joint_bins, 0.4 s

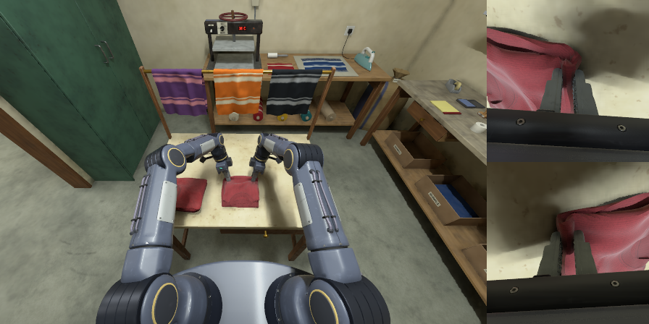R joints -8 82 -9 43 6 70 -82, 592 -51 824, -26 25 -93, -96 1 27, 13. L joints 2 82 14 43 -20 72 -75, 593 78 823, -27 -24 -93, 96 -1 -27, 12. Torso joints 590. Base. Head 0 50. Camera 50 0 1600, 64 0 -77, 0 -100 0

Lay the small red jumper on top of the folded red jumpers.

126 119 129 138 128 126 128 16 127 120 128 137 128 127 130 15 128 128 128 128 128 128
